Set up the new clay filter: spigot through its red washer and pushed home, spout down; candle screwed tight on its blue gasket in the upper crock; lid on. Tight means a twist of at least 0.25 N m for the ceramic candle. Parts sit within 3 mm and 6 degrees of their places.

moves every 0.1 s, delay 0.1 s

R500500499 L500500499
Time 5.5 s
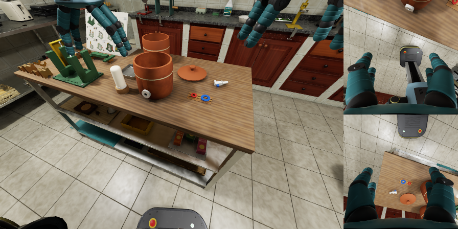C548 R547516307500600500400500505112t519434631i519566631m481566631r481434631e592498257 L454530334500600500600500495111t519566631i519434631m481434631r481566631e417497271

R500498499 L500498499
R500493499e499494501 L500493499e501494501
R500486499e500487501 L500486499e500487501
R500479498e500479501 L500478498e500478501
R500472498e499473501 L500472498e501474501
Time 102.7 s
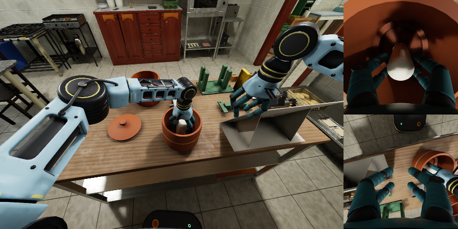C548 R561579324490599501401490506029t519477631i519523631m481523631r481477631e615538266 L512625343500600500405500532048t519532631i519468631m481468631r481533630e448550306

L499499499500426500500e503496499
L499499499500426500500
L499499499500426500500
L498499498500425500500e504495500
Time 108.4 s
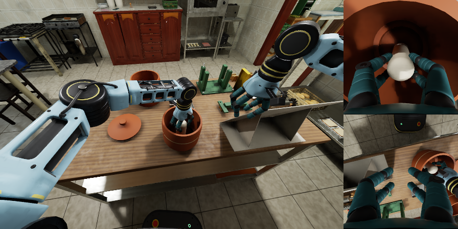C548 R561578324490599501401490506029t519477631i519523631m481523631r481478631e615538266 L512625343500600500575500566031t519523630i519476631m481476630r481524630e447553305

L499499499500498500500t500501500i500499500m500499500r500501500
L499499499500497500500t500502500i500497500m500497500r500503500
L499499499500494500500t500504500i500496500m500496500r500504500
L499499499500477500500t500506500i500494500m500495500r500506500
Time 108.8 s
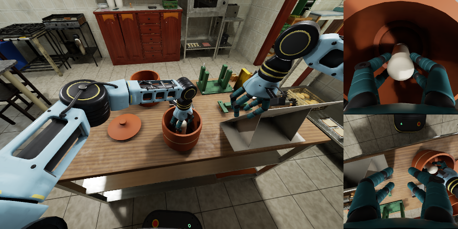C548 R561578324490599501401490506029t519477631i519523631m481523631r481478631e615538266 L512625343500600500574500567037t519526630i519473631m481473631r481527631e447553306

L499499499500456500500t500506500i500494500m500494500e502499501
L499499499501439500500i500496500m500497500
L499499499501430500500i500499500e501497500
L499500498500427500500
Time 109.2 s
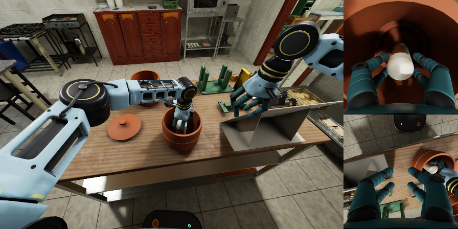C548 R561578324490599501401490506029t519477631i519523631m481523631r481478631e615538266 L512625344500600500536500593048t519532630i519468631m481468631r481532631e447552306

Re499499501 L498500498500426500500e503496500
L498500499500426500500
L499499499500426500500
L499499499500426500500e503495499
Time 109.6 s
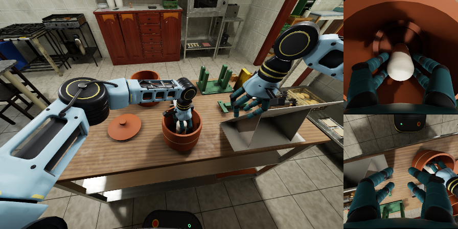C548 R561578324490599501401490506029t519477631i519523631m481523631r481478631e615537266 L512625343500600500456500590048t519532630i519468631m481468631r481532631e447551306

L499499499500426500500
L499499499500426500500
L499499498500426500500
L499499499500426500500e503495499
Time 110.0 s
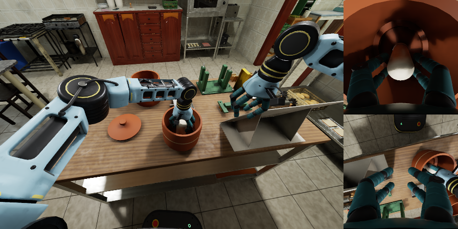C548 R561578324490599501401490506029t519477631i519523631m481523631r481478631e615537266 L512625343500600500404500530048t519532630i519468631m481468631r481532631e448550305

L499500499500426500500
L499499499500426500500
L499499499500426500500e504495499
L498499499500426500500
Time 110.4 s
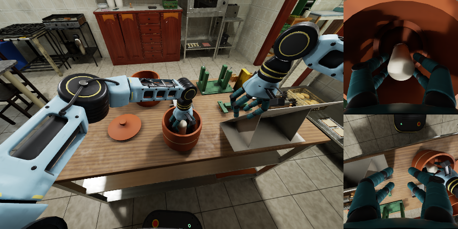C548 R561579324490599501401490506029t519477631i519523631m481523631r481478631e615537266 L512625343500600500413500450048t519532630i519468631m481468631r481532631e449549305

L498500499500426500500
L499499499501426500500
L499499499501426500500e505493499
L499499498501426500500
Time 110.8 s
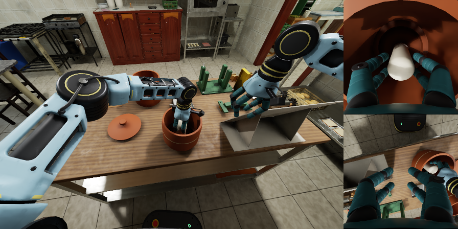C548 R561578324490599501401490506029t519477631i519523631m481523631r481478631e615537266 L512625344500600500477500403048t519532630i519468631m481468631r481532631e449547305

L499499498500426500500
L499499499500426500500e505496499
L499499499500426500500
L498499499500426500500e506494499
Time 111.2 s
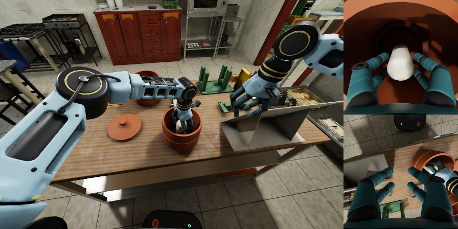C548 R561578324490599501401490506029t519477631i519523631m481523631r481478631e615537266 L512625343500600500555500417048t519532630i519468631m481468631r481532631e450545305

L499499499500426500500t499496500i500505500m500505500r500496500
L499499499501426500500e507492498
L499499499500429500500t500495500i500505500r500495500
L499500498500447500500t500496500i500505500m500505500r500496500
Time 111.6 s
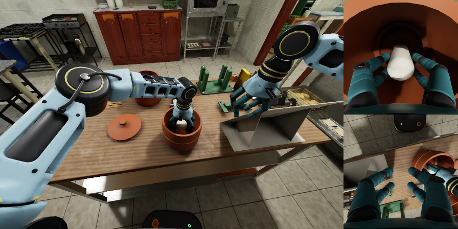C548 R561578324490599501401490506029t519477631i519523631m481523631r481478631e615537266 L512625343500600500599500483041t518529631i519471631m481471631r481529631e451542304

L499499499500469500500t500496500i500505500m500505500r500496500
Lt500496500i500502500m500499500r500496500
Li500506499m500506499r500495500
Lt500487496i500523492m500523492r500479493
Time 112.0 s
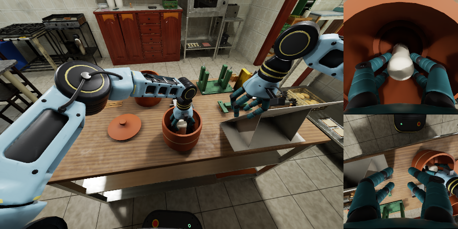C548 R561578324490599501401490506029t519477631i519523631m481523631r481478631e615537266 L512625343500600500598500520035t519526631i519474631m481472631r481526631e452541304

Lt500478491i500537482m500538483r500466484
L499500499500510500500t500475489i500541478m500540479r500462480
L499499499500531500500m500539479r500462480e501503500
L499499499500553500500t499476490i500540478m500540479r500461480
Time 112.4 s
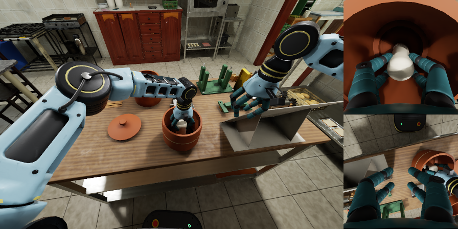C548 R561578324490599501401490506029t519477631i519523631m481523631r481478631e615537266 L512625343500600499599500515030t519523630i519476631m481476630r481524630e452541304

L499499499500567500500r500461479
L499499499500572499500e497508502
L499499499500574499500
L499499499500574499500
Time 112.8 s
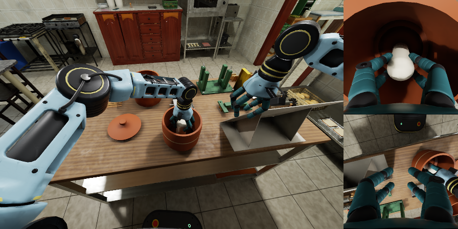C548 R561578324490599501401490506029t519477631i519523631m481523631r481478631e615537266 L512625343499600499585500447030t519523630i519476631m481476630r481524630e451543304

L499499499500574499500e498508502
L498499499500574499500
L498499499500575500500
L498499499500575500500e497507501
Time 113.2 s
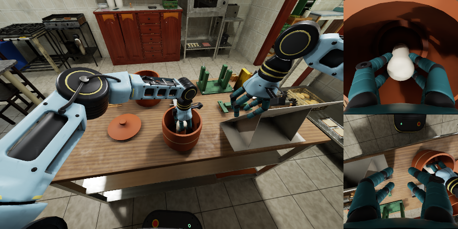C548 R561578324490599501401490506029t519477631i519523631m481523631r481478631e615537266 L512625343500600500520500402030t519523630i519476631m481476630r481524630e450545305

L499499499500575500500
L499499499499575500500
L499499499499574500500e499507500
L499499499499574500500
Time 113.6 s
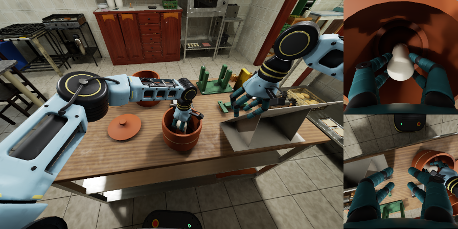C548 R561578324490599501401490506029t519477631i519523631m481523631r481478631e615537266 L512625343499600500441500419030t519523630i519476631m481476630r481524630e449548305

L499499499499574500500e500506500
L499499499499575500500
L499499499499575500500e501505500
L499499499499575500500
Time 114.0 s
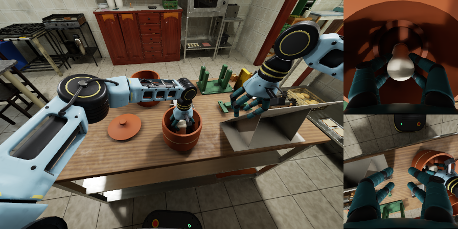C548 R561578324490599501401490506029t519477631i519523631m481523631r481478631e615537266 L512625343500600500401500488030t519523630i519476631m481476630r481524630e448549305

L499499499500575500500
L499499499500574500500e502503500
L499499499500574500500
L499499499500575500500
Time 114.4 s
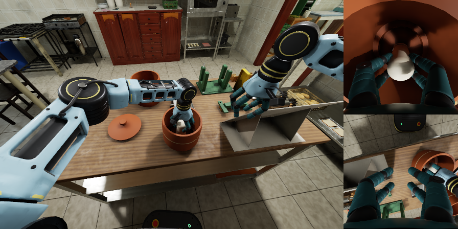C548 R561578324490599501401490506029t519477631i519523631m481523631r481478631e615537266 L512625343500600500424500565030t519523630i519476631m481476630r481524630e448551306

L499499499500575500500
L499499499500575500500e502505501
L499499499500574500500
L499499499500574500500
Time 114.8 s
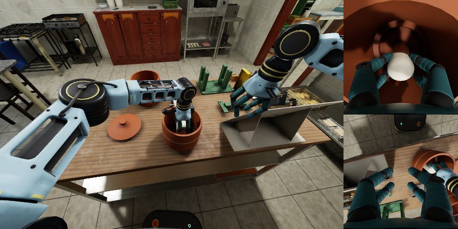C548 R561578324490599501401490506029t519477631i519523631m481523631r481478631e615537266 L512625343500600500496500600030t519523630i519476631m481476630r481524630e447552305

L499499499500575500500e502501500
L499499499500564500500
L499499499501543500500
hold
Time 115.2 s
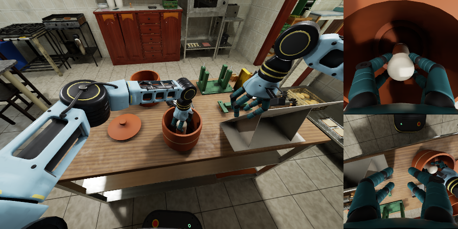C548 R561578324490599501401490506029t519477631i519523631m481523631r481477631e615537266 L512625343500600499567501574030t519523630i519476631m481476630r481524630e447553305

hold
hold
hold
L499498499500499500500t499481493i501534484m501533485r501467485
L499498499500498500500t500492498i500514496m500513496r500487496
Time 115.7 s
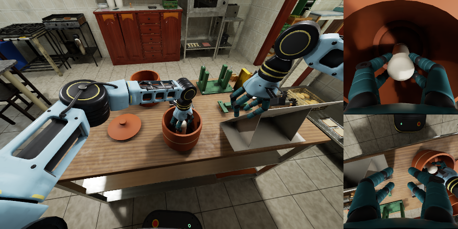C548 R561578324490599501401490506029t519477631i519523631m481523631r481478631e615537266 L512625343500600500575500566030t519523630i519476631m481476630r481524630e447553306

L499498499500497500500t500501500i500499500m500499500r500501500
L499499499500493500500t500503500i500497500m500497500r500503500
L499499499500475500500t500504500i500496500m500496500r500505500
L499499499501454500500t500506500i500493500m500494500r500506500
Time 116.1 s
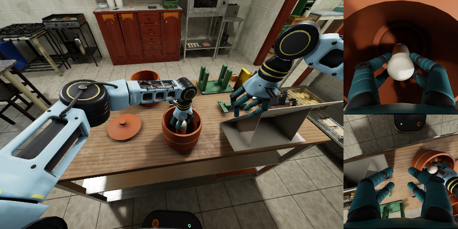C548 R561578324490599501401490506029t519477631i519523631m481523631r481478631e615537266 L512625343500600499573500568035t519525630i519474631m481473631r481526631e447553305

L499499499501437500500t499506501i500493500m500494500r500506500e502498500
L499499498500430500500t499504501i500496500m500497500r500503500
Re499498501 L499499498500427500500e504496500
L499500498500426500500
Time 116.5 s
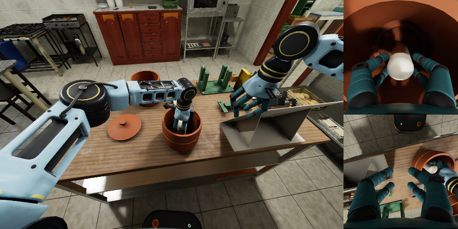C548 R561579324490599501401490506029t519477631i519523631m481523631r481478631e615537266 L512626344500600500524500597048t519532631i519468631m481468631r481532631e447553306

L499500499500426500500
Re499500501 L498500499500426500500e504497500
L498499499500426500500
L499499499500426500500
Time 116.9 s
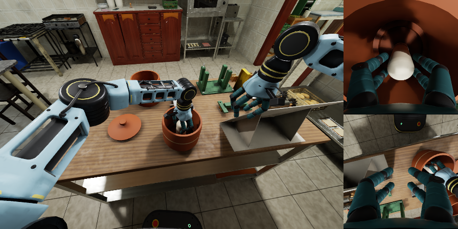C548 R561578324490599501401490506029t519477631i519523631m481523631r481478631e615537266 L512625343500600500446500584048t518532631i519467631m481468631r481532631e447552306

L499499499500426500500e503495499
L499499499500426500500
L499499499500426500500
L499499499500426500500e503496499
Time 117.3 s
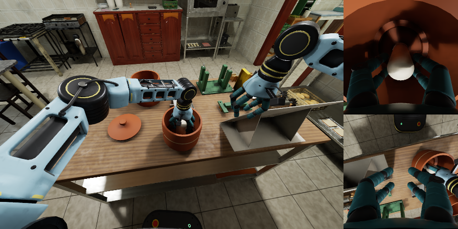C548 R561578324490599501401490506029t519477631i519523631m481523631r481478631e615537266 L512625343500600500402500518048t518532631i519467631m481468631r481532631e448550305

L499499499500426500500
L499499499500426500500
L498499499500426500500e503494499
L498500499500426500500
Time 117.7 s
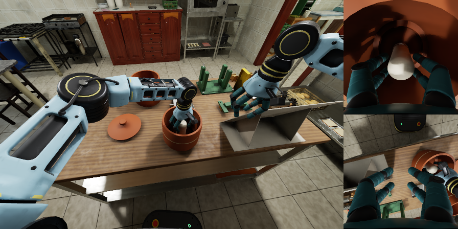C548 R561578324490599501401490506029t519477631i519523631m481523631r481478631e615537266 L512625344500600500420500440048t518532631i519467631m481468631r481532631e449548305

L499500499501426500500
L499499499501426500500e503495499
L499499498501426500500
L499499498500426500500e506494499
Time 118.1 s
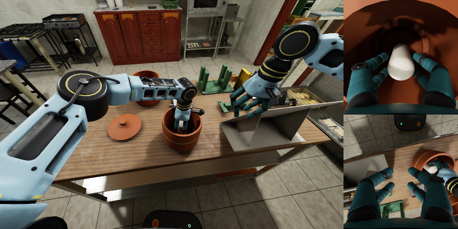C548 R561578324490599501401490506029t519477631i519523631m481523631r481478631e615537266 L512625344500600500489500401048t518532631i519467631m481468631r481532631e449547305

L499500498500426500500
L499499499500426500500
L499499499500426500500e505493498
L499499499501426500500t500495500i500505500m500505500r500495500
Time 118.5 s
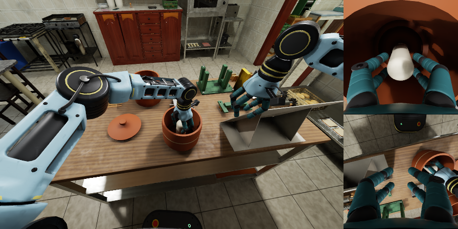C548 R561578324490599501401490506029t519477631i519523631m481523631r481478631e615537266 L512625343500600500565500424048t518532631i519467631m481468631r481532631e450544305

L499499499501426500500
L499499499500430500500t500495500i500505500e507493498
L499499499500449500500t500495500i500505500m500505500r500496500
L499499499500471500500t500495500i500505500m500505500r500496500
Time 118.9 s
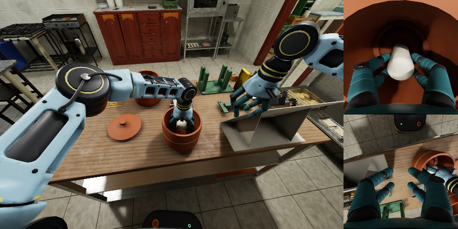C548 R561578324490599501401490506029t519477631i519523631m481523631r481478631e615537266 L512625343500600500600500495040t518528631i519471631m481472631r481528631e452542304

Lt500501500i500505500m500499500r500496500
Lt500495499i500508498m500507498r500494499
Lt500484495i500524492m500524492r500478493
Lt500474489i500537482m500538482r500464483
